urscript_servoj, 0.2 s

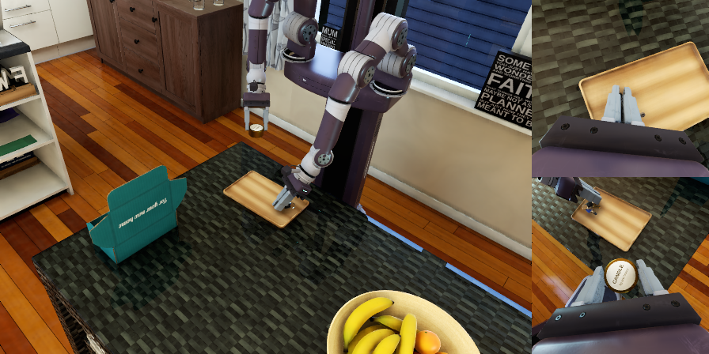R joints 19 -3 79 104 120 38 0, 346 -159 145, 47 41 -78, 66 -75 0, 56. L joints -6 44 62 59 136 22 19, 529 79 32, 49 -32 -82, -55 -84 0, 7. Torso joints 734. Base. Camera 1407 606 989, -64 -43 -64, -59 80 6
servoj([0.3263, -0.0563, 1.3791, 1.8126, 2.0920, 0.6678, 0.0037]) # right
rq_move(102) # right
servoj([-0.1090, 0.7651, 1.0752, 1.0228, 2.3811, 0.3886, 0.3309]) # left
rq_move(235) # left
set_torso([0.734])
set_base([0.000, 0.000, 0.0000])

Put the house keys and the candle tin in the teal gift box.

servoj([0.3265, -0.0582, 1.3798, 1.8142, 2.0928, 0.6682, 0.0024]) # right
rq_move(128) # right
servoj([-0.0947, 0.6284, 1.1114, 1.1316, 2.3559, 0.4018, 0.3354]) # left
rq_move(255) # left
